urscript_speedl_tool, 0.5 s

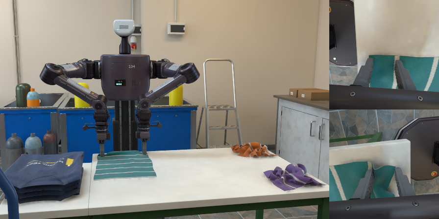R -336 535 1828, 0 100 -1, -16 1 99, 38. L -111 535 1868, 0 100 0, 15 0 -99, 38. Base. Camera 1349, 0 16 99, 100 0 0

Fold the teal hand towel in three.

speedl(in_tool([0.000, -0.006, 0.000, 0.05, 0.00, 0.00]), a=5) # right
rq_move(191) # right
speedl(in_tool([0.001, 0.007, 0.000, 0.00, 0.00, -0.01]), a=5) # left
rq_move(186) # left
set_base([0.000, 0.000, 0.000])
